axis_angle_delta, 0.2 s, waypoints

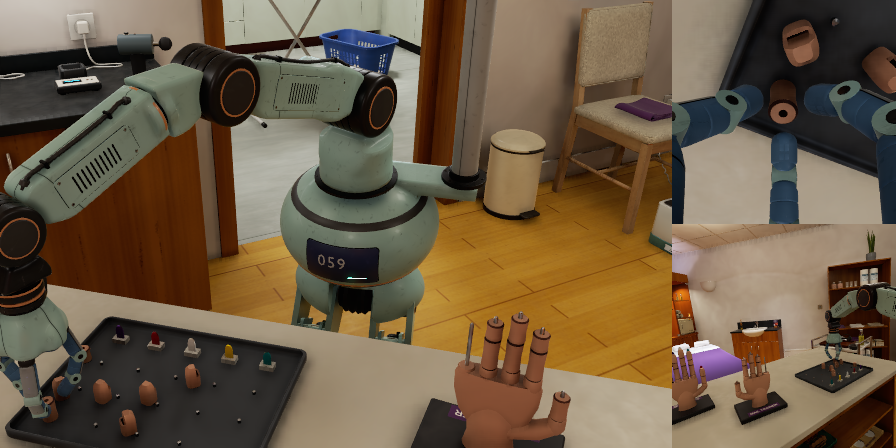R 616 -267 47, -1 1 -100, 5 100 1, 30, tips 0 -23 146, 20 11 147, -20 12 147. Base. Camera 1192 267 684, -85 -21 -48, -25 97 1

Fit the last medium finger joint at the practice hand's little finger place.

position: 0.0 0.0 -0.7; rotation: -0.39 -0.92 -0.02 0.1; gripper: 3.0; thumb: 0.0 0.0 0.0; index: 0.0 0.0 0.0; middle: 0.0 0.0 0.0
base: 0.0 0.0 0.0
